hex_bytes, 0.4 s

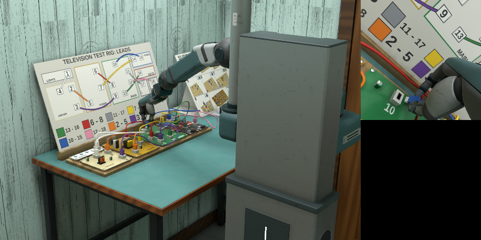R -129 641 1936, 2 99 13, -70 -8 70, 3, tips 15 35 124, 16 60 125, 7 45 63. Base. Camera 698, 0 31 95, 100 0 0

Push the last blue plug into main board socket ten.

8257F48448008007F4FF88008008008008008008007FF811800800800
